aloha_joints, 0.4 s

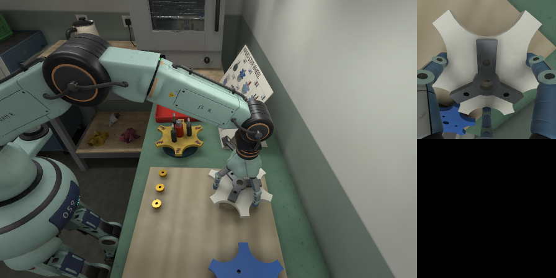R joints -2 52 60 -1 64 -1, 648 20 81, -1 -1 -100, 100 6 -1, 127, tips 0 -72 148, 61 36 148, -62 36 148. Torso joints 315. Base. Camera 539 -347 631, 2 72 -70, 100 0 3
[-0.034, 0.899, 1.042, -0.010, 1.125, -0.026, 0.89, 0.000, -0.072, 0.148, 0.061, 0.036, 0.148, -0.062, 0.036, 0.148, 0.315, 0.000, 0.000, 0.000]

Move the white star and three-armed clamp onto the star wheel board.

[-0.033, 0.952, 1.062, -0.013, 1.047, -0.024, 0.82, 0.000, -0.073, 0.148, 0.063, 0.036, 0.148, -0.063, 0.037, 0.148, 0.315, 0.000, 0.000, 0.000]
